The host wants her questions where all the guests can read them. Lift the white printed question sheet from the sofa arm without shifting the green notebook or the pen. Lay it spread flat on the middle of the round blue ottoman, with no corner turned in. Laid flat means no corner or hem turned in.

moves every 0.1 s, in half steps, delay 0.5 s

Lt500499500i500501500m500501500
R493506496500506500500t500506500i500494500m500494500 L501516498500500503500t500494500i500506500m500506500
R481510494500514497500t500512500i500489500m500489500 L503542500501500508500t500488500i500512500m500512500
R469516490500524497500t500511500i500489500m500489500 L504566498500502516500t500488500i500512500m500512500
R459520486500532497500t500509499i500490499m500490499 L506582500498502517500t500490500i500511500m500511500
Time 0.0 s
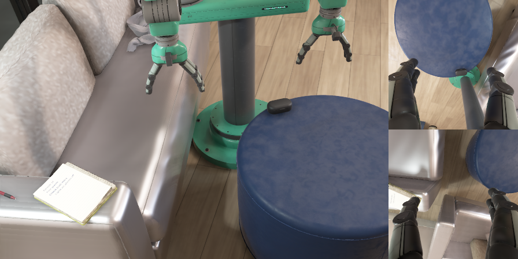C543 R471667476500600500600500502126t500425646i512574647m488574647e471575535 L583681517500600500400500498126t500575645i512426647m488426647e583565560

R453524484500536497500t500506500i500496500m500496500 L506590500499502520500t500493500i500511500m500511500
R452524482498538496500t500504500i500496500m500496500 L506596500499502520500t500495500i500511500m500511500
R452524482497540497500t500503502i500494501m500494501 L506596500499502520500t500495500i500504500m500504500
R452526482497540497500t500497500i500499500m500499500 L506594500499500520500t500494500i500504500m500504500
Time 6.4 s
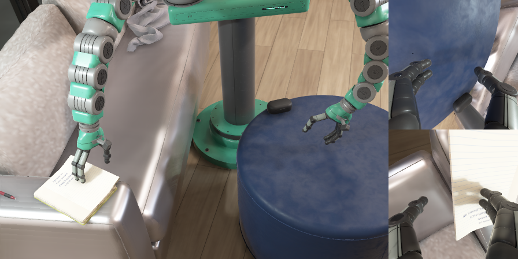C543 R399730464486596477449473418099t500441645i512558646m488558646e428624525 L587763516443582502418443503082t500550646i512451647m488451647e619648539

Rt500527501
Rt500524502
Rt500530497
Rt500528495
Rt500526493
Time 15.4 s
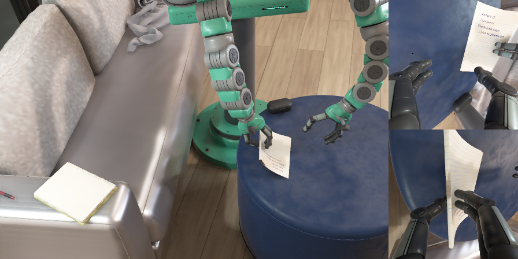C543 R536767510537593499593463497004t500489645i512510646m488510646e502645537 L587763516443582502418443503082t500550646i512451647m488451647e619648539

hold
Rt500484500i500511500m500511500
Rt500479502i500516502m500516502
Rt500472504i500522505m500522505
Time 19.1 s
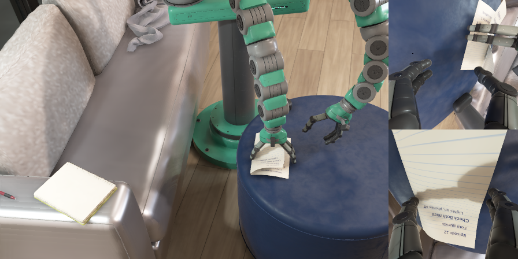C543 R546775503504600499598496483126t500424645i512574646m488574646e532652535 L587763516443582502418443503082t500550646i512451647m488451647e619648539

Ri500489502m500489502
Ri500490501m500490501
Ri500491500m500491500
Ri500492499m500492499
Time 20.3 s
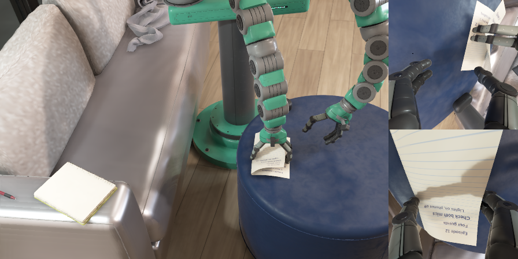C543 R546775502504600499598496483104t500425645i512546647m488546647e532652535 L587763516443582502418443503082t500550646i512451647m488451647e619648539

Lt500469493
Lt500468487
Rt500499500 Lt500469485
Lt500474482
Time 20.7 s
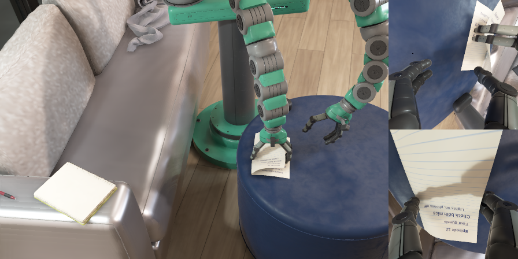C543 R546775502504600499598496483102t500425645i512544646m488545646e532652535 L587763516443582502418443503076t500544646i512451647m488451647e619648539

Lt500479484
Lt500482485
Lt500485488
Lt500486489
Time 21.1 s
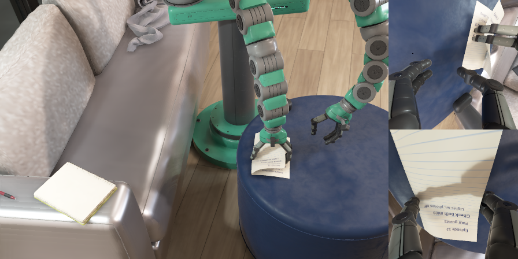C543 R546775502504600499598496483103t500424645i512544646m488545646e532652535 L587763516443582502418443503033t500501634i512451647m488451647e619648539

Rt500501500
Lt500496492
Lt500499494
R499498502500500497500 L490500499500502506500t500501497
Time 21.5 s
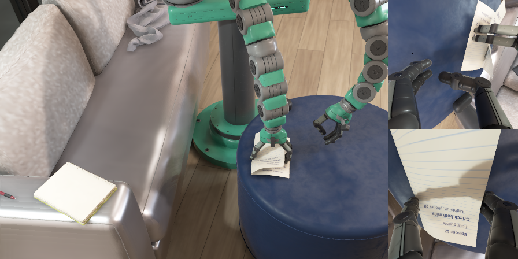C543 R546775502504600499598496483104t500424645i512544646m488545646e532652535 L587763516443582502418443503013t500481618i512451647m488451647e619648539

R497496500499500492500 L475500502502506513500t500501497
R497492500497500485500 L455500503501512520500t500501497
R496490502496500480500 L436498501500516524500t500501496
R493488502497500479500 L425502499503514524500t500500496
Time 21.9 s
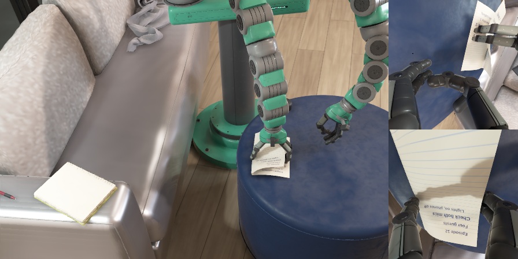C543 R546775503504600499598496483103t500424645i512544646m488545646e532652535 L587763516443582502418443503004t500472607i512451647m488451647e619648539

R493488499497500479500 L415506503503512521500
R493488499497500479500 L416506502503508515500t500500499
R495488503497500479500 L426508503
R496488502497500479500 L438510505t500500501
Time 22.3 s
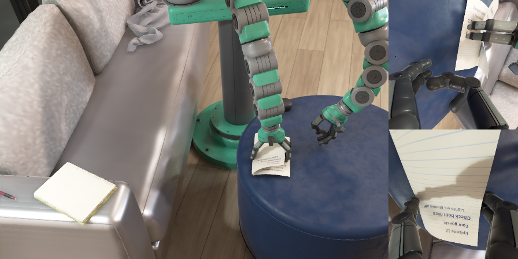C543 R545774503513599497598487483103t500424645i512544646m488544646e526649533 L578762516434575507426434509005t500473603i512451647m488451647e616653536

R496490499497500482500 L444510510t500500502
R497494500499500489500 L453510512t500500501
L465510507t500501498
L476514503t500501497
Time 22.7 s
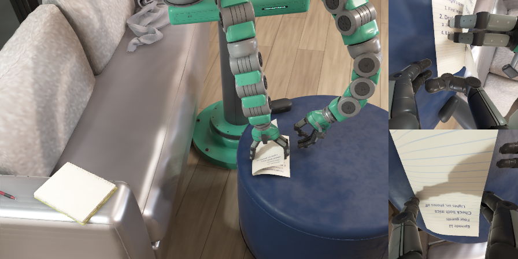C543 R544771503527596495595473483103t500424645i512544646m488544646e516647532 L562763516427567513434426511005t500473601i512451647m488451647e606659532

L482518503
L487514502
L494506500
L497504500
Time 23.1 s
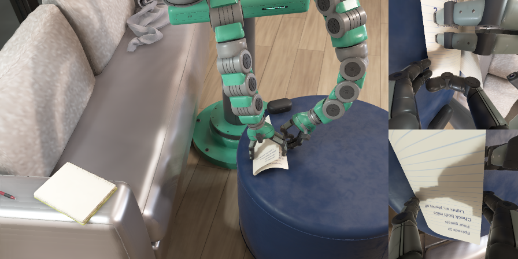C543 R544770503535593494592465483103t500424645i512544646m488544646e511647533 L551766518427567513434426511006t500474601i512451647m488451647e600660531

Li500496499m500496499
Lt500499501i500494499m500495499
Li500492499m500493499
Lt500499502i500491500m500492500
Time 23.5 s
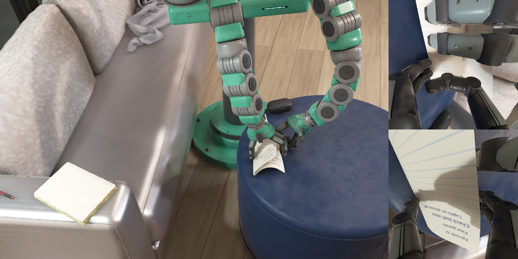C543 R544770503535594494592465483103t500424645i512544646m488544646e511647533 L549768519427567513434426511005t500474600i512452647m488452647e597661531

Lt500499502i500490500m500491500
hold
hold
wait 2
L502496501
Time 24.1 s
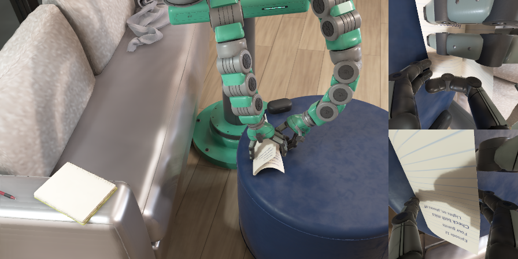C543 R544770503535594494592465483103t500424645i512544646m488544646e511647533 L549768519427568513433426511005t500473602i512451646m488451646e597661531

L503488500
L503484500
L503482500t500501499i500508500m500506500
Li500508500m500507500
L500494500
Lt500500501
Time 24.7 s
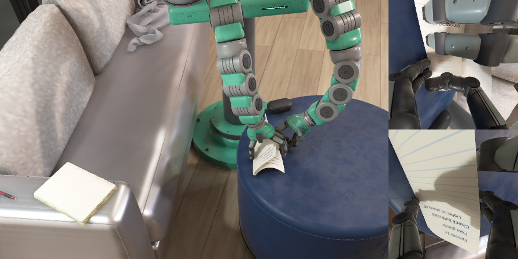C543 R544770503535594494592465483103t500424645i512544646m488544646e511648533 L549767519427568513433426511008t500472602i512448647m488447647e598660531

hold
hold
Lt500501497
L506502500
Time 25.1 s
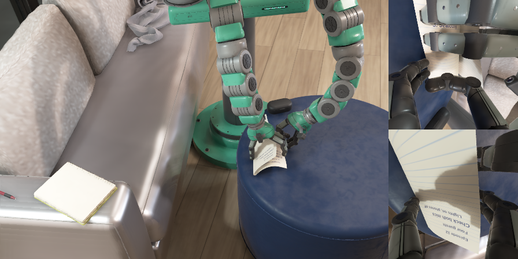C543 R544770503535594494592465483103t500424645i512544646m488544646e511647533 L549764519427567513434426511006t500473602i512450646m488450646e599658531

L518508497
L531510495
L536508492
L538502493
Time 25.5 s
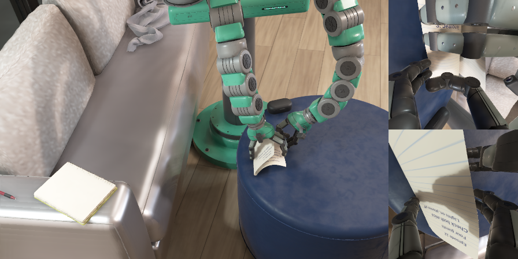C543 R544770503535594494592465483103t500424645i512544646m488544646e511648533 L549764519427567513434426511005t500473602i512451646m488451646e599658531

L536494494t500500501
L528492495t500499501
L514494496t500499501
Lt500499501
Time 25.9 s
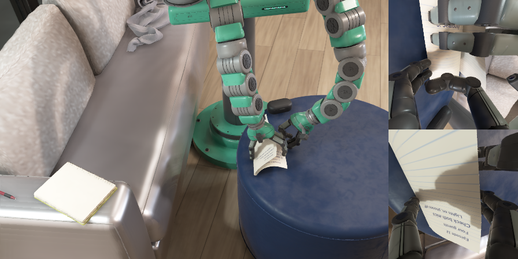C543 R544770503535594494592465483103t500424645i512544646m488544646e511647533 L554766518427567513434426511006t500474599i512451646m488451646e602660531

L500500503t500499502
hold
Lt500501498
hold
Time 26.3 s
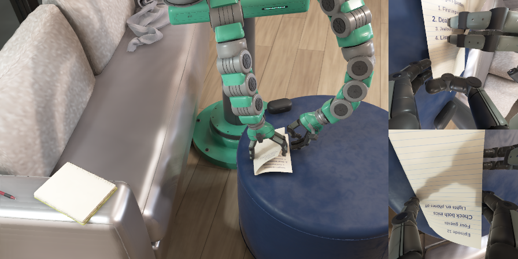C543 R544770503535594494592465483103t500424645i512544646m488544646e511648533 L560764516427567513434426511006t500473600i512451646m488451646e605659532

hold
L482492500
L463484500
L451488502
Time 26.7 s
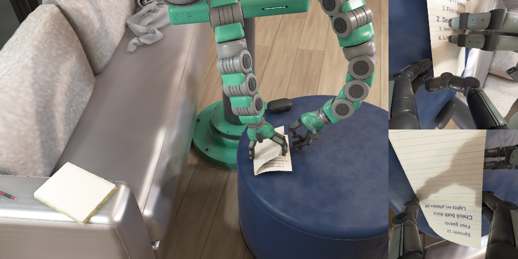C543 R544770503535594494592465483103t500424645i512544646m488544646e511648533 L560764517427567513434426511005t500473601i512451646m488451646e606659532

L455500503t500500501
L466514503
L479522503t500499502
L489526501t500499502
